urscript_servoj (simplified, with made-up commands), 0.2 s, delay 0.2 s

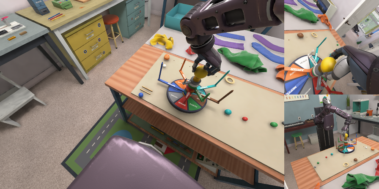R joints 131 -14 -137 80 121 -80 133, 500 31 198, -1 0 -100, 40 -92 0, 44, tips 12 10 104, 20 67 106, 5 68 106, -8 35 47, -18 35 43. Torso joints 564. Base. Camera 107 40 514, 43 32 -85, 59 -80 0
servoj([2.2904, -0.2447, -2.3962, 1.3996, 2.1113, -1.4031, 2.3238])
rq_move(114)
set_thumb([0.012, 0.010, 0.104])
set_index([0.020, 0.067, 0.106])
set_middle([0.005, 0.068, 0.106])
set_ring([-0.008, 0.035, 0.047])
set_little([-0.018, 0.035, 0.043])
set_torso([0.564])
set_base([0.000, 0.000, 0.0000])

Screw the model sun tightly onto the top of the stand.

servoj([2.2805, -0.1233, -2.2884, 1.5704, 1.8679, -1.3261, 2.2384])
rq_move(98)
set_thumb([0.012, 0.007, 0.105])
set_index([0.020, 0.071, 0.105])
set_middle([0.005, 0.071, 0.106])
